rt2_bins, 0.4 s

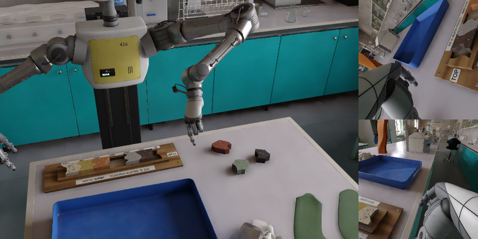R 532 -433 972, -4 50 -86, 100 0 -5, 56, tips 11 2 134, 16 100 136, 7 47 80, -11 44 71. L 544 247 948, 12 23 -97, -89 46 0, 56, tips 11 -2 134, 16 -100 135, 7 -47 80, -10 -44 71. Base. Camera 1639 -133 1799, -80 23 -56, 27 96 0

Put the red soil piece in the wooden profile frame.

0 128 128 128 128 128 128 118 128 128 128 128 128 128 128 128 128 128 128 128 129 197 113 158 110 103 118 128 128 128 128 128 128 128 128 128 128 128 128 128 128 128
